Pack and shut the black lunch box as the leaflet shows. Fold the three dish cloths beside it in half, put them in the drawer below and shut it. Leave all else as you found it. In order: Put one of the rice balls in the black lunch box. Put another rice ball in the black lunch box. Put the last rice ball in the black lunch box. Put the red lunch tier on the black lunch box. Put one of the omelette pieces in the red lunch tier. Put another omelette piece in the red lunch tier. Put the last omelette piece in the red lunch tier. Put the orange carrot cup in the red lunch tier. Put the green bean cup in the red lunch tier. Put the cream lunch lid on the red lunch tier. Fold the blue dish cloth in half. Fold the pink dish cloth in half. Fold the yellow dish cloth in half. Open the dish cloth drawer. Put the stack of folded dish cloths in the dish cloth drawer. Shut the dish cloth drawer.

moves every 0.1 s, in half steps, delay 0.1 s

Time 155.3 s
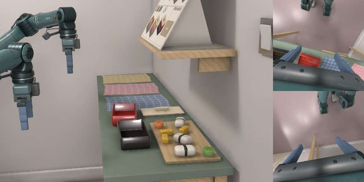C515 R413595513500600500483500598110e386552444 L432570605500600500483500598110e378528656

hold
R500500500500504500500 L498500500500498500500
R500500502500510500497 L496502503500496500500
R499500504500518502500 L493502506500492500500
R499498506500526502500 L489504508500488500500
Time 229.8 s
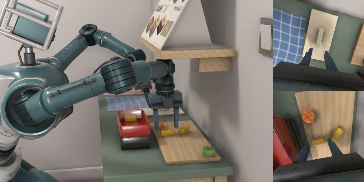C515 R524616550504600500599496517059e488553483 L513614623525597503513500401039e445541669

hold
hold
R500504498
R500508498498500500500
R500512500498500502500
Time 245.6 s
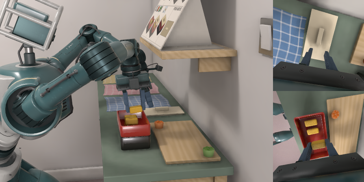C515 R496598548507600501598493516045e477541474 L513614623525597503513500401039e445541669

R492506500500504508500
hold
R500500500
hold
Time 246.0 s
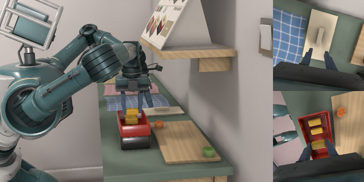C515 R494600548499600500599501513045e478542474 L513614623525597503513500401039e445541669

hold
R502504500
R500508500
R500516500
R500520500
R500522500e500500502
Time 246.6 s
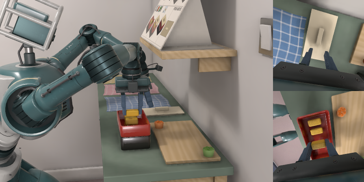C515 R494601548500600500599500513045e478543474 L513614623525597503513500401039e445541669

R500522500
R500522500
R500524500
R500522500
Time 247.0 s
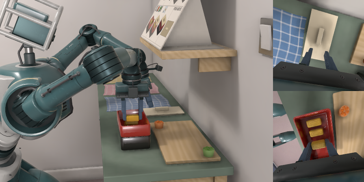C515 R494606548499600500599500513045e479544474 L513614623525597503513500401039e445541669

R500520502
R500516502
R500512500
hold
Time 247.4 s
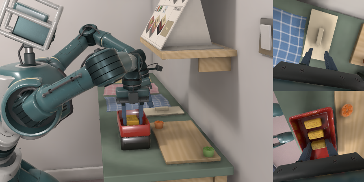C515 R494611548499600500599501513045e480545474 L513614623525597503513500401039e445541669

R500502500
hold
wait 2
R500500500500500500510
hold
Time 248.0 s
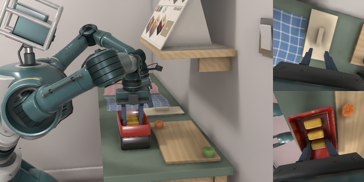C515 R494611548499600500599500513045e480546474 L513614623525597503513500401039e445541669

hold
hold
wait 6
R500492500
R500482500
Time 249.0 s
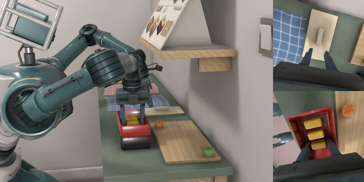C515 R494611548499600500599501513055e480546474 L513614623525597503513500401039e445541669

R500472500
R500464500
R500464500
R500468500500502498500
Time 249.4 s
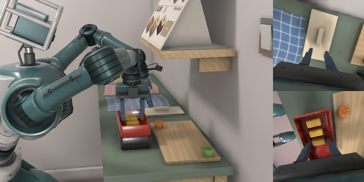C515 R494605548500600500599500513055e479544474 L513614623525597503513500401039e445541669

R505476503503512493500
R509482506503522487500
R515486511505528483500
R520486518507528482497e488476509
